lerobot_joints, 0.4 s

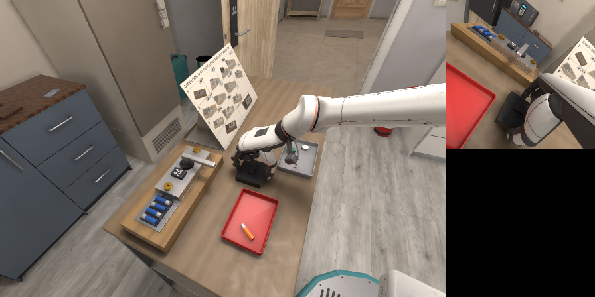R joints 26 12 111 30 35 -70, 624 -172 25, 1 0 -100, 100 10 1, 55, tips 22 14 177, 22 119 178, 9 62 103, -14 57 92, -30 55 83. Torso joints 385. Base. Camera 444 241 581, 41 -58 -70, -85 -53 -7
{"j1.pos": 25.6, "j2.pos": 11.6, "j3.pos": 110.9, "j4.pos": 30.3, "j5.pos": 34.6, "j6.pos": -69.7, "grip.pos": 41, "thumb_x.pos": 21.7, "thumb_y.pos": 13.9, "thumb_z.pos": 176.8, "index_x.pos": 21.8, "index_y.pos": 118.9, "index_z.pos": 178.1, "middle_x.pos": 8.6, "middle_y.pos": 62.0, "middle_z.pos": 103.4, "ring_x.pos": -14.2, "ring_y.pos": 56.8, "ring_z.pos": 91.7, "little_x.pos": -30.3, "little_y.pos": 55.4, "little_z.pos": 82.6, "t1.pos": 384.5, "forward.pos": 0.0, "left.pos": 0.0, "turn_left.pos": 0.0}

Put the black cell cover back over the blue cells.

{"j1.pos": 25.6, "j2.pos": 10.7, "j3.pos": 110.2, "j4.pos": 28.2, "j5.pos": 36.0, "j6.pos": -68.1, "grip.pos": 29, "thumb_x.pos": 25.4, "thumb_y.pos": 66.9, "thumb_z.pos": 164.8, "index_x.pos": 27.0, "index_y.pos": 66.1, "index_z.pos": 165.1, "middle_x.pos": 9.2, "middle_y.pos": 61.4, "middle_z.pos": 96.4, "ring_x.pos": -14.1, "ring_y.pos": 57.7, "ring_z.pos": 85.1, "little_x.pos": -29.2, "little_y.pos": 56.4, "little_z.pos": 77.1, "t1.pos": 384.6, "forward.pos": -0.2, "left.pos": 0.2, "turn_left.pos": 0.0}
